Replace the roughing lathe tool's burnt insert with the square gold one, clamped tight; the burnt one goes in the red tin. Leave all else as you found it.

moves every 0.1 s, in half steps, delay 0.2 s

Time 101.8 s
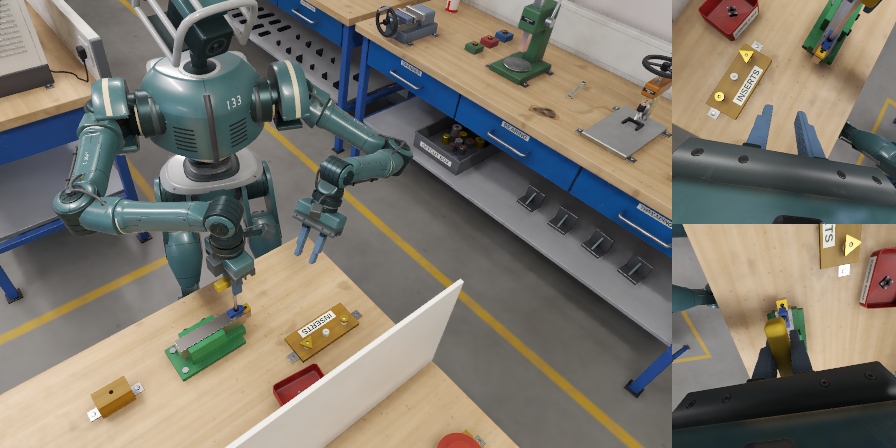C545 R459719413500600500566500425016e387677427 L497722439472585455415500553030e553706519

R498500501500522500500
R500500500500498500500
hold
hold
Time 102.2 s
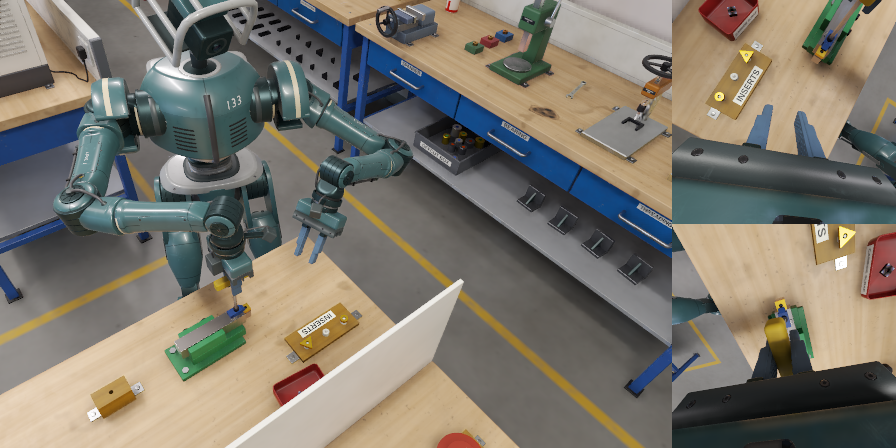C545 R459719413500600500557500418016e387677427 L497722439472585455415500553030e553706519

hold
hold
R500494500
R498490501
R498484501
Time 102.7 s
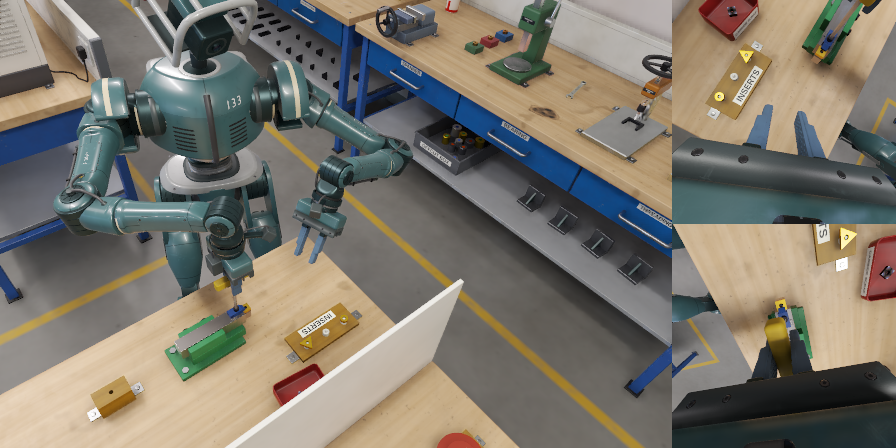C545 R459719413500600500560500420016e387677427 L497722439472585455415500553030e553706519

R497478499
R489472490e488474500
R474472476e476466498
R448482457500498500500e456480496
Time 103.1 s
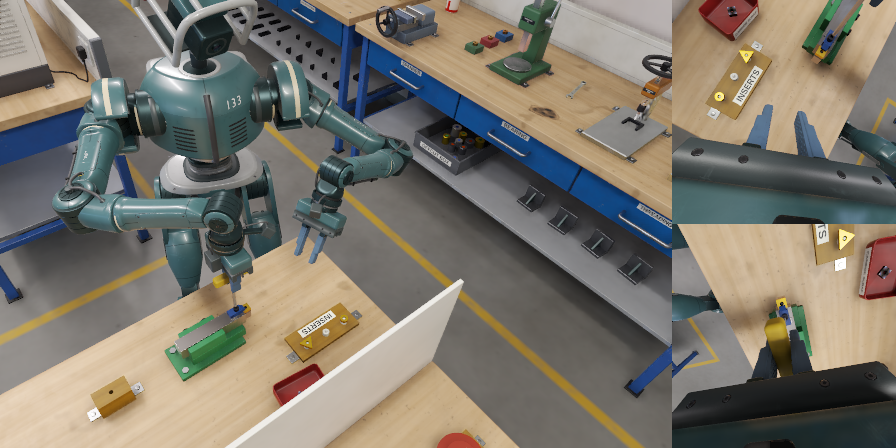C545 R459715413500600500560500420016e387676427 L497722439472585455415500553030e553706519

R429496440
R419504432500498500500
R419504432
R417504433
